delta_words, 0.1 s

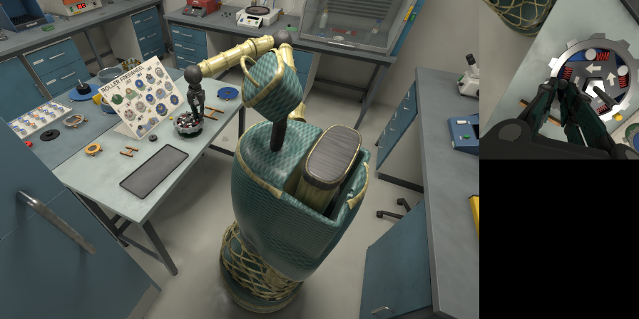R -209 750 1006, -1 100 1, -99 -1 13, 17. Base. Camera 837, 1 74 68, 100 -2 0

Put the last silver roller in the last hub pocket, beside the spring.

R near 1 open 10 B500500500
